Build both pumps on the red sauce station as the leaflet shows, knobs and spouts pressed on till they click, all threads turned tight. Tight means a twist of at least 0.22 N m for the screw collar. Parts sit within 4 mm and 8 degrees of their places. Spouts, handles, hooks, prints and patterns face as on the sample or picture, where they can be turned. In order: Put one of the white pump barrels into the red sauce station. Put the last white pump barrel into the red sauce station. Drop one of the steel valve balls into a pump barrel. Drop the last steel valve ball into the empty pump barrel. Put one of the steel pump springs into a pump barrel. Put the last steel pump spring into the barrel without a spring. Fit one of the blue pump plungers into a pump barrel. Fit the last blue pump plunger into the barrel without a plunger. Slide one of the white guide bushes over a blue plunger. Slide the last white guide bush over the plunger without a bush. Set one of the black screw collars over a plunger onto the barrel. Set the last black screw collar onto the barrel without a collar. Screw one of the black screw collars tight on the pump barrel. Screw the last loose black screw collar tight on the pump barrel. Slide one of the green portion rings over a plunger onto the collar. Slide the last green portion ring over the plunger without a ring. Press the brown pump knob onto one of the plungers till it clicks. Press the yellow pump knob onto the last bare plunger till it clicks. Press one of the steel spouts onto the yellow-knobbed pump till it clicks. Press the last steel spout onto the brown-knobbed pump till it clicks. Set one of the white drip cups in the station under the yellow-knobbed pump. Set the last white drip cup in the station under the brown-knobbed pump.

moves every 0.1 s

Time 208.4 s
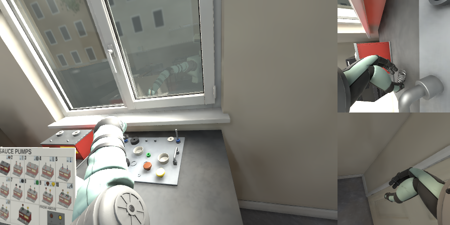C526 R649547270500600501594500535022t513522605i520556605m505557606e590527201 L377621394461573445581500442033t513484604i520438605m505438605e435554341 E559520

L500506498
L500505498
L500502498
hold
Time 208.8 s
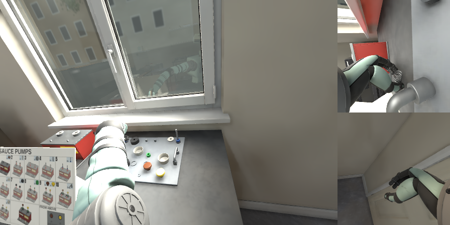C526 R649547270500600501594500535022t513522605i520556605m505557606e590527201 L377624394461573445581500442033t513484604i520438605m505438605e436557341 E559520

hold
Lt500495500i500505500m500505500
hold
Li500505500m500505500
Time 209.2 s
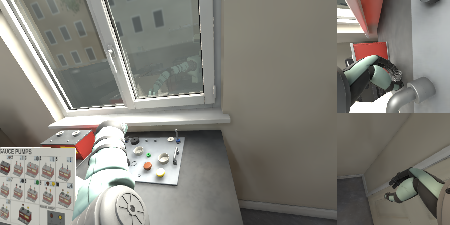C526 R649547270500600501594500535022t513522605i520556605m505557606e590527201 L377624394461573445581500442025t513480604i520442605m505442605e436557341 E559520

Lt500496500i500505500m500505500
Lt500496500i500505500m500505500
Lt500496500i501506500m500505500
L500499498t500501500i501506500m500506500
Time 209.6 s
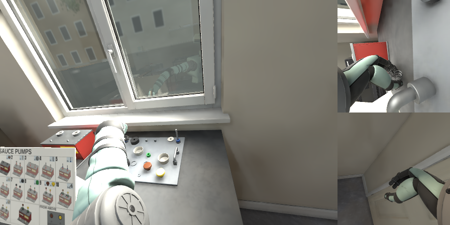C526 R649547270500600501594500535022t513522605i520556605m505557606e590528201 L377623394460573445581500442019t513477605i520446606m505446606e436557341 E559520

Lt500498499i500502499m500501499
Lt501494498i499503498m500502498
Lm500500499
Lt501493498i500503499m500502499
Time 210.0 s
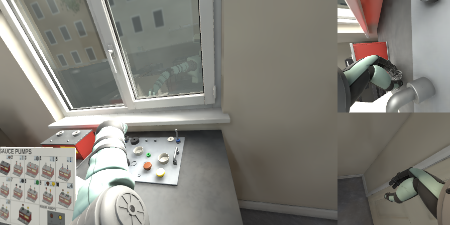C526 R649547270500600501594500535022t513522605i520556605m505557606e590528202 L377624394460573445581500442018t513477604i520447605m505447605e436557341 E559520

Lt500494499
hold
hold
L500494498
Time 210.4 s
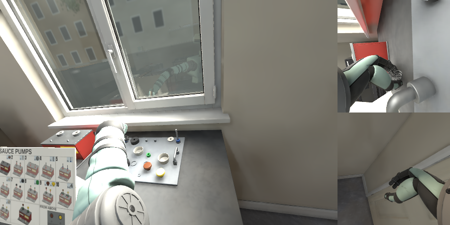C526 R649547270500600501594500535022t513522605i520556605m505557606e590528202 L377624394460573445581500442017t513477604i520446605m506447605e436557342 E559520

L500489498
L499486498t501496500
L499487498m500502500
L500491498
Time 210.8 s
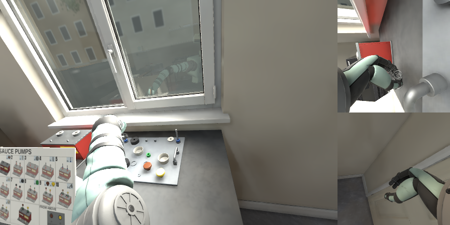C526 R649547270500600501594500535022t513522605i520556605m505557606e590527201 L377619394461574445581500442017t513477605i520447605m506447605e435553341 E559520

Lt501495499
hold
hold
L500487498
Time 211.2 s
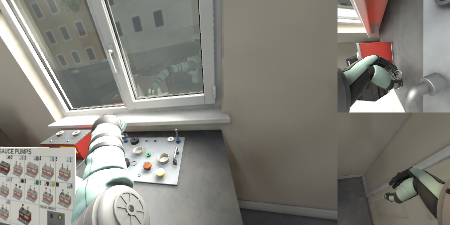C526 R649547270500600501594500535022t513522605i520556605m505557606e590527201 L377618394461573445581500442017t513477605i520447605m506448605e435552340 E559520

L500475498
L502470499
L505470501
L510473504
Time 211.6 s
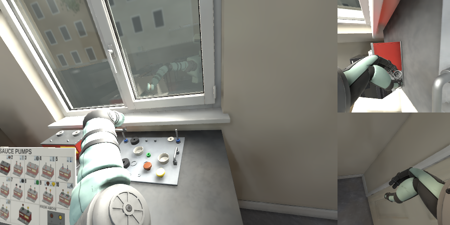C526 R649547270500600501594500535022t513522605i520556605m505557606e590528201 L378606395461574445581500442017t513477605i520447605m506448605e432544338 E559520

L513477506
L512482505503499498500
L510488502507498496500t501494498
L507492500509498495500t501495499
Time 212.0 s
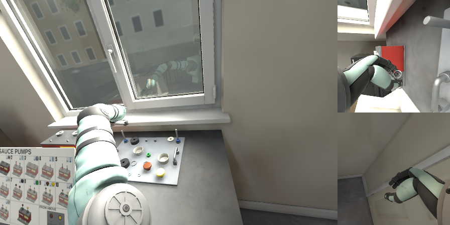C526 R649547270500600501594500535022t513522605i520556605m505557606e590527201 L384600397464579449582501443017t513477604i520447605m506447605e430540336 E559520

L506493501510498494500
L511491503511498494500
L517488506511498494500
L521487509511498493500
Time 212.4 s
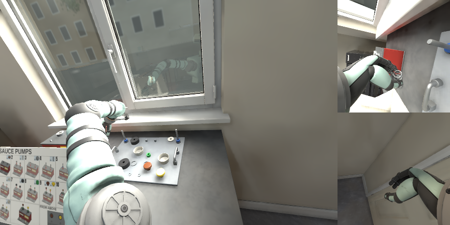C526 R649547270500600501594500535022t513522605i520556605m505557606e590528201 L390597400473589462584502446017t513477605i520447605m506448605e427535333 E559520

L523486510512498492500
L523485510513498492500
L523485509514498492500
L524485509514498492500
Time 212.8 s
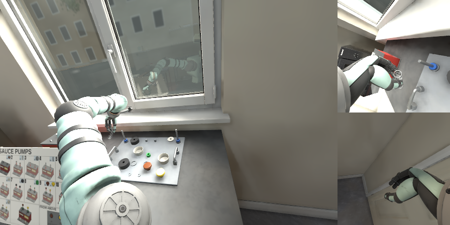C526 R649547270500600501594500535022t513522605i520556605m505557606e590528201 L401591406486597480586502449017t513477605i520447605m506448605e424531329 E559520

L524485510513498492500
L524486510513497492500
L524486510513497493500
L523486510513498493500
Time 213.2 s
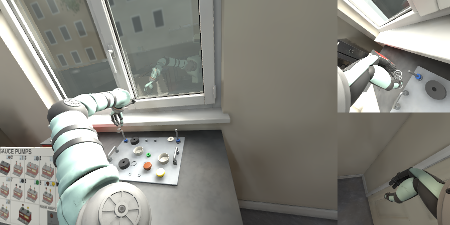C526 R649547270500600501594500535022t513522605i520556605m505557606e590528201 L411587411496600497588502452017t513477605i520447605m506448605e422529327 E559520

L523486510513498492500
L524486509513498492500
L524486509513498492500
L524486510513498492500
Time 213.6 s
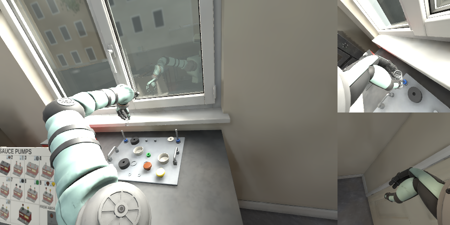C526 R649547270500600501594500535022t513522605i520556605m505557606e590527201 L423580417509598519590500456017t513477605i520447605m506448605e421528325 E559520

L524486510513498492500
L524487510513498492500
L523486510514498492500
L524486510514498493500
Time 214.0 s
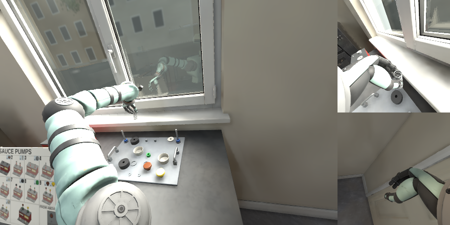C526 R649547270500600501594500535022t513522605i520556605m505557606e590527201 L434575423519590539591498459017t513477605i520447605m506448605e421527325 E559520

L523487509513498493500
L520489508511498493500
L516491506509499494500
L509494503
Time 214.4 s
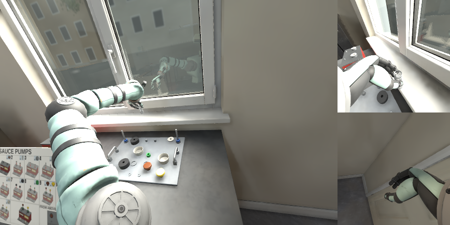C526 R649547270500600501594500535022t513522605i520556605m505557606e590527201 L442571427526582552592496461017t513477605i520447605m506448605e422528326 E559520

hold
hold
hold
hold
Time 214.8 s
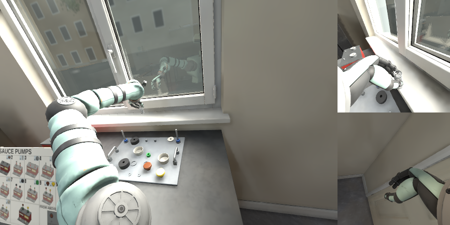C526 R649547270500600501594500535022t513522605i520556605m505557606e590527201 L443571427526581552592496460017t513477605i520447605m506448605e422528326 E559520

hold
B498502509
B495506525
B491509541
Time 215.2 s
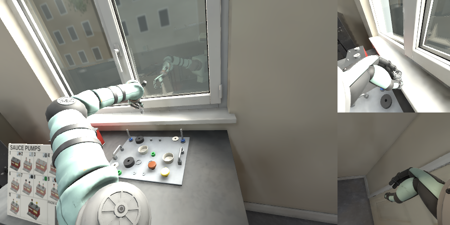C526 R649548271499600501594500535022t513522605i520556605m505557606e589527200 L442570427526581552592496460017t513477605i520447605m506448605e423528328 E559520

B488512553
B485514561
B485515566
B485514564
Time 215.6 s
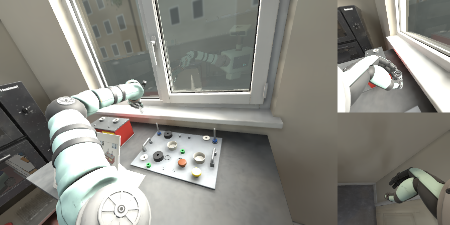C526 R649547270500600501594500535022t513522605i520556605m505557606e590527201 L443571427526581552592496460017t513477605i520447605m506448605e422528326 E559520

B487512557
L503496497 B490510545
L502496497501499500500 B494507530
Le501505503 B497503514
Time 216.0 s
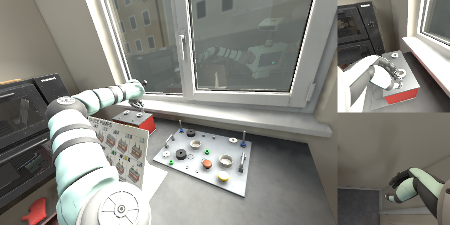C526 R650547270500600501594500535022t513522605i520556605m505557606e591528200 L444571427526581553592496461017t513477605i520447605m506448605e424528326 E559520

hold
hold
hold
hold
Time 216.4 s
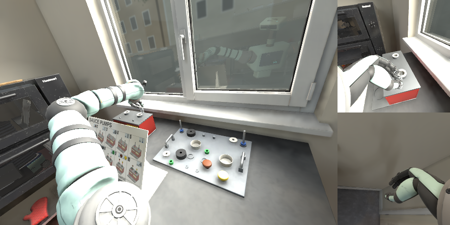C526 R649547270500600501594500535022t513522605i520556605m505557606e589527202 L443570427526581553592496461017t513477605i520447605m506448605e421528327 E559520

hold
hold
hold
hold
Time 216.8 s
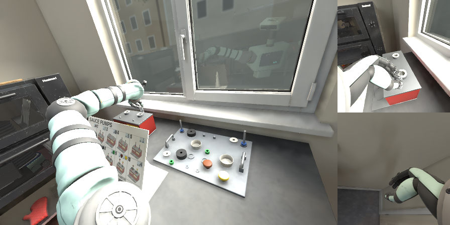C526 R649547270500600501594500535022t513522605i520556605m505557606e590527201 L443570427526581553592496461017t513477605i520447605m506448605e422528326 E559520

L494499507501500500500
L487502517
L484503521501500500500
L484503521502500501500t501494498
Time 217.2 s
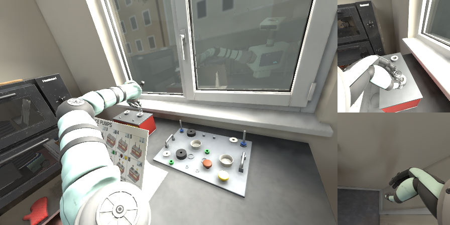C526 R649547270500600501594500535022t513522605i520556605m505557606e590527201 L438572435526580554592496461017t513477605i520447605m506448605e425530330 E559520

L487503519
L489503515502500500500t501493498m500502499
L493505509
L496508503t501495499
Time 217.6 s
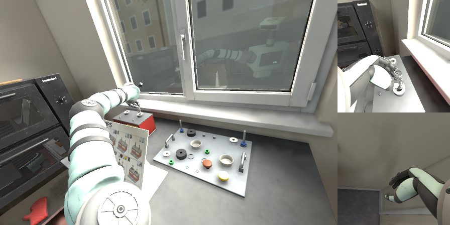C526 R649547270500600501594500535022t513522605i520556605m505557606e590527201 L434575441526579555592497461017t513476604i520446605m506448605e429534334 E559520

L498505500t500496499
hold
hold
L499499497t501495499
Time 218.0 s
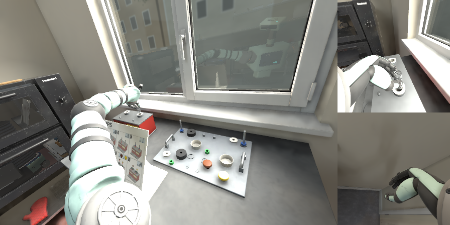C526 R649547270500600501594500535022t513522605i520556605m505557606e590527201 L434576442526579555592497461017t513477604i520446605m506448605e430534334 E559520

L498501497
L498503498
L499505498
L499506498
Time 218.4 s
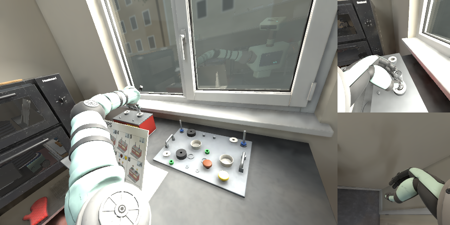C526 R649547270500600501594500535022t513522605i520556605m505557606e590527201 L433579441526579555592497461017t513477604i520446605m506448605e430534334 E559520

L499506498
L500508498
L501510498
L500511498
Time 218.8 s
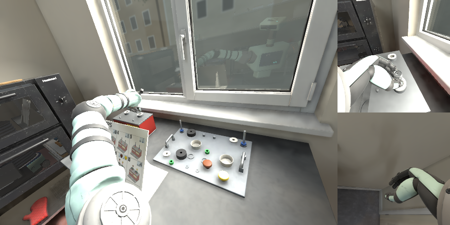C526 R649547270500600501594500535022t513522605i520556605m505557606e590527201 L433584441526579555592497461017t513477604i520446605m506448605e430535335 E559520

L499510498
L500505498
hold
hold
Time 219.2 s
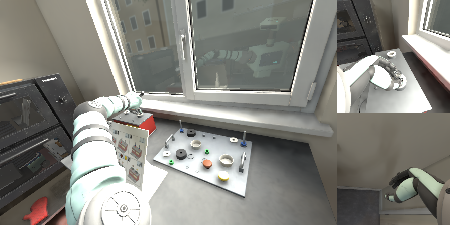C526 R649547270500600501594500535022t513522605i520556605m505557606e590527201 L433586441526579555592497461017t513477604i520446605m506448605e431536335 E559520

hold
hold
L499498499
L499497499
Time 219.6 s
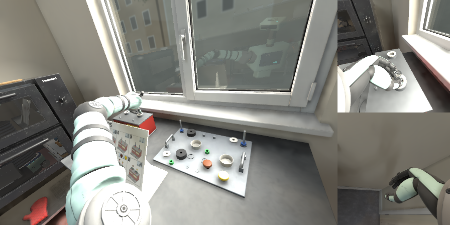C526 R649547270500600501594500535022t513522605i520556605m505557606e590527201 L433586441526579555592497461017t513477604i520446605m506448605e431536335 E559520

L499497498
hold
hold
hold
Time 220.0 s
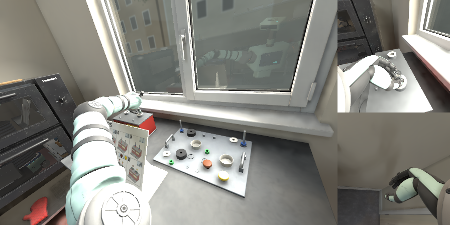C526 R649547270500600501594500535022t513522605i520556605m505557606e590527201 L433586441526579555592497461017t513477604i520446605m506448605e431536335 E559520

Lt500497500i499502500m500501500
Lt499500500i500501500m500500501
Lt500501500i500499500m500499500
Lt500502500i500498500m500498500
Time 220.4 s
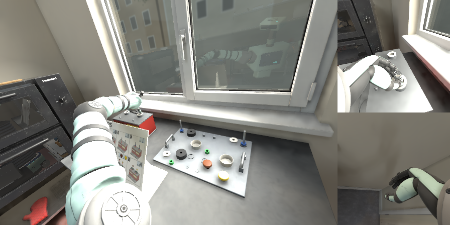C526 R649547270500600501594500535022t513522605i520556605m505557606e590527201 L433586441526579555592497461019t513478605i520446606m506447606e431536335 E559520

Lt501502500i500497500m500497500
Lt500503500i500497500m500496500
Lt500505500i500493500m500492500
Lt500504500
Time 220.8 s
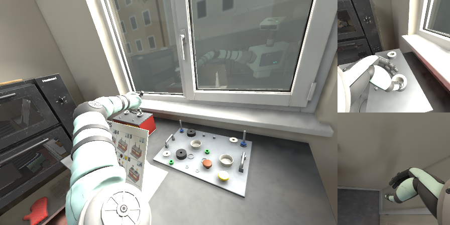C526 R649547270500600501594500535022t513522605i520556605m505557606e590527201 L433586441526579555592497461028t513482605i520440606m506441606e431536335 E559520

hold
Lt500501500
hold
hold
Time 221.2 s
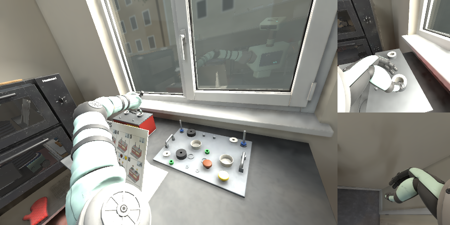C526 R649547270500600501594500535022t513522605i520556605m505557606e590527201 L433586441526579555592497461033t513483605i520438606m506438606e431536335 E559520

hold
hold
L503489496
L507481494t500497500i500504500m500504500
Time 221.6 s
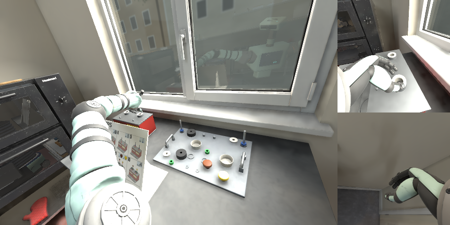C526 R649547270500600501594500535022t513522605i520556605m505557606e590527201 L434583440526579555592497461033t513483605i520438606m506438606e430535334 E559520

L511484492499501501500i500502500m500502500
L514491491498504503500t500494499i499504499m500503499
L513495493495508505500t500496500i500504500m500503500
L512497494492511507500t500497499m500503499
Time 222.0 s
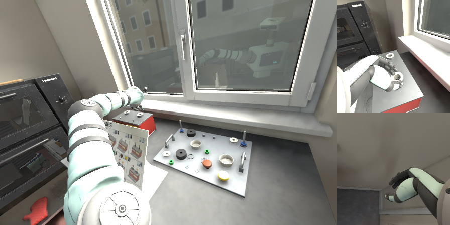C526 R649547270500600501594500535022t513522605i520556605m505557606e590527201 L440581438525584548588500453024t513478604i520442605m506442605e429533333 E559520

L512498494492512508500t499500500i500501500m500502500
L513498493492513508500t500499500i500501500
L513499492491513509500t500496499i499502499m500502499
L514499492491513509500t500501500i500501500m499500500
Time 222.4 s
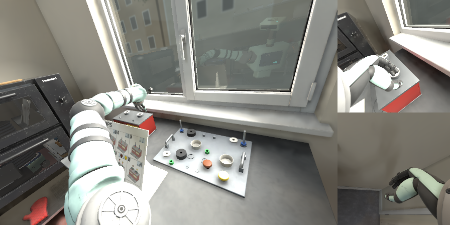C526 R649547270500600501594500535022t513522605i520556605m505557606e590527201 L445581435522591534579504439021t513477604i520444605m506444605e430534334 E559520

L514499493491513508500t500501500i500499500
L512500493491513508500m500499501
L511501494492513509500i500499500
L510501495492512509500t500500501
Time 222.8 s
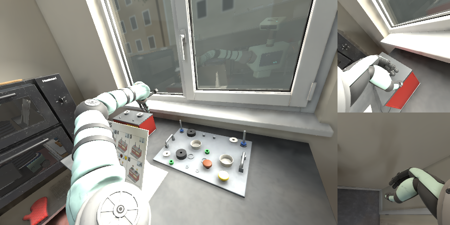C526 R649547270500600501594500535022t513522605i520556605m505557606e590527201 L450582432514597518564505424022t513478604i520443605m505443605e432535335 E559520

L509500495493510507500
L509501495495508505500
L512505493495508505500
L515510491495508505500
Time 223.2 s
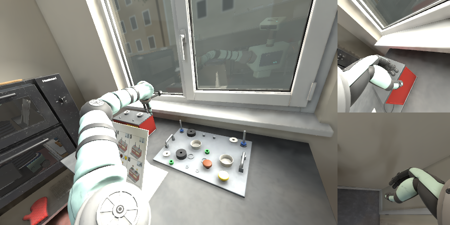C526 R649547270500600501594500535022t513522605i520556605m505557606e590527201 L455585429505600506551502414022t513478605i520443605m505443605e434536337 E559520

L513512492495507505500
L507511495496506504500
L502506497498504502500
hold
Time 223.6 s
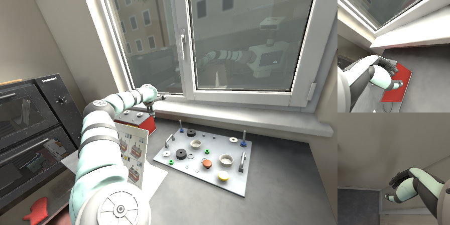C526 R649547270500600501594500535022t513522605i520556605m505557606e590527201 L458589428501600501545501411022t513478605i520443605m505443605e436537338 E559520

hold
hold
B500499500
B504492497
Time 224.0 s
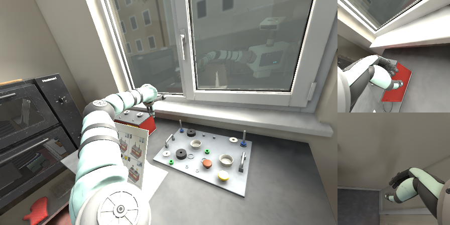C526 R649547270500600501594500535022t513522605i520556605m505557606e590527201 L458590428501600501545500410022t513478605i520443605m505443605e436537338 E559520

B510478491
B515465485
L507493494500500501500 B518456482
B519454481
